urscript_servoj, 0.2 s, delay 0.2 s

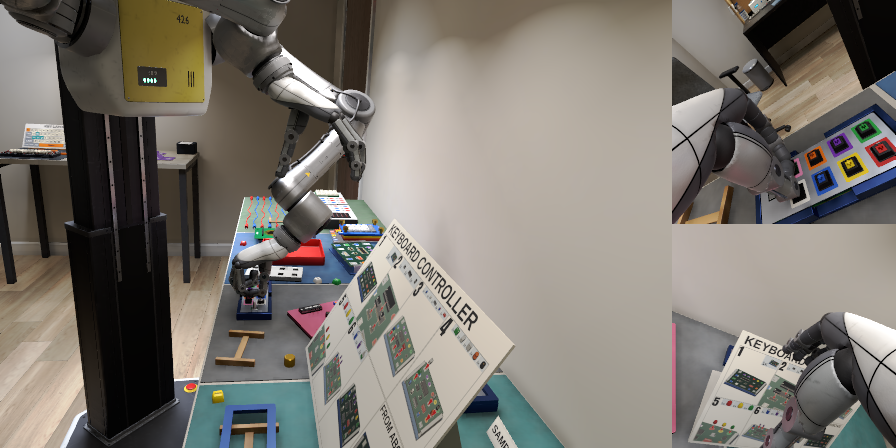R joints 84 58 -83 107 -119 51 -124, 623 -99 355, 5 3 -100, 91 41 6, 104, tips 9 -10 133, 25 112 135, 7 113 135, -11 113 131. L joints 59 28 -96 96 105 -43 -75, 393 -18 32, -8 -7 -99, 71 70 -10, 0, tips 18 -43 123, 19 -57 124, 7 -48 69, -11 -46 61. Torso joints 904. Base. Camera 1036 -698 480, -51 81 -28, 84 54 6
servoj([1.4693, 1.0182, -1.4439, 1.8627, -2.0770, 0.8894, -2.1723]) # right
rq_move(0) # right
set_thumb([0.009, -0.010, 0.133]) # right
set_index([0.025, 0.112, 0.135]) # right
set_middle([0.007, 0.113, 0.135]) # right
set_ring([-0.011, 0.113, 0.131]) # right
servoj([1.0282, 0.4833, -1.6710, 1.6688, 1.8298, -0.7549, -1.3102]) # left
rq_move(255) # left
set_thumb([0.018, -0.043, 0.123]) # left
set_index([0.019, -0.057, 0.124]) # left
set_middle([0.007, -0.048, 0.069]) # left
set_ring([-0.011, -0.046, 0.061]) # left
set_torso([0.904])
set_base([0.000, 0.000, 0.0000])

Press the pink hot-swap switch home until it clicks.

servoj([1.0255, 0.4795, -1.6723, 1.6615, 1.8283, -0.7572, -1.3114]) # left
set_thumb([0.019, -0.049, 0.120]) # left
set_index([0.020, -0.052, 0.121]) # left
set_base([0.000, 0.000, -0.0001])
